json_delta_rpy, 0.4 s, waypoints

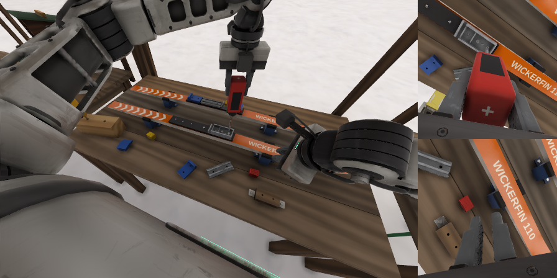R 371 -69 193, 45 22 -87, 88 -25 39, 13. L 483 98 282, 0 0 -100, 39 -92 0, 42. Base. Head 23 52. Camera 110 29 517, 57 24 -78, 39 -92 0

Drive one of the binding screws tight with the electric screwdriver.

{"right": {"position": {"x": 0.0, "y": 0.8, "z": 0.0}}, "left": {"position": {"x": 0.0, "y": 0.0, "z": -18.0}, "grip": 0.25}, "base": {"forward": -0.1, "left": 0.0, "turn_left": 0.0}}
